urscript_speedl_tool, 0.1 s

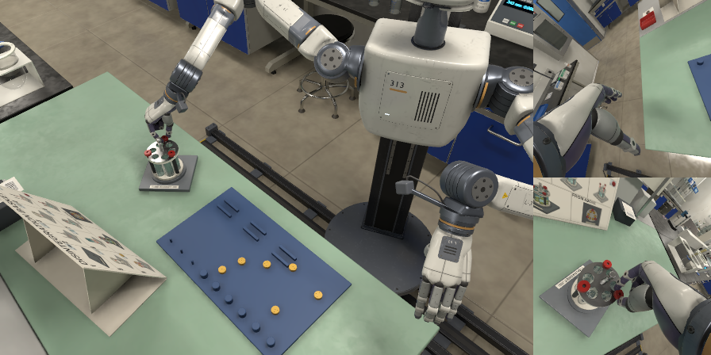R -363 882 989, 0 100 1, -99 0 -14, 0, tips 6 37 125, 25 58 126, 7 44 69, -10 41 63, -22 41 56. L 265 778 407, 0 100 0, 36 0 93, 96, tips 15 12 123, 21 -106 124, 4 -106 125, -13 -107 122, -28 -104 102. Base. Camera 1008, -4 74 67, 100 6 0

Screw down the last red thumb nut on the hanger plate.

speedl(in_tool([0.000, 0.000, 0.000, 0.00, 0.00, 0.00]), a=5) # right
rq_move(255) # right
set_thumb([0.014, 0.007, 0.000]) # right
set_index([0.000, 0.000, 0.000]) # right
set_middle([0.000, 0.000, 0.000]) # right
set_ring([0.000, 0.000, 0.000]) # right
set_little([0.000, 0.000, 0.000]) # right
speedl(in_tool([0.000, 0.000, 0.000, 0.00, 0.00, 0.00]), a=5) # left
rq_move(0) # left
set_thumb([0.000, 0.000, 0.000]) # left
set_index([0.000, 0.000, 0.000]) # left
set_middle([0.000, 0.000, 0.000]) # left
set_ring([0.000, 0.000, 0.000]) # left
set_little([0.000, 0.000, 0.000]) # left
set_base([0.000, 0.000, 0.00])
